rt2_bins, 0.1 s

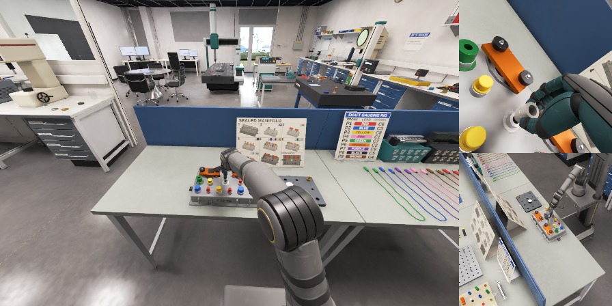R 563 212 114, 0 0 -100, 98 18 0, 14, tips 14 25 104, 20 53 105, 5 51 105. Base. Camera 27 164 639, 81 4 -59, 5 -100 0

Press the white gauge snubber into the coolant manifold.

0 128 127 127 128 126 128 254 128 128 128 128 128 128 128 128 128 128 128 128
